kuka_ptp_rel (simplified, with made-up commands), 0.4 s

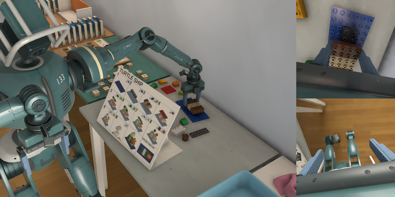R joints 116 40 -87 120 -62 97 -98, 330 -124 1111, 0 0 -100, 0 -100 0, 110. L joints 51 99 -101 58 -53 54 105, 154 752 804, 0 0 -100, 35 94 0, 62. Torso joints 386. Base. Camera 1014 -389 1795, -59 57 -57, 69 72 1

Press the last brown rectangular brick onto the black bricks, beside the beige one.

R: PTP_REL {A1 -0.04, A2 0.00, A3 -0.04, A4 0.06, A5 -0.06, A6 -0.06, A7 0.03}
L: PTP_REL {A1 0.10, A2 0.22, A3 0.06, A4 -0.08, A5 0.41, A6 0.50, A7 -0.36}
L: GRIP(77.5)
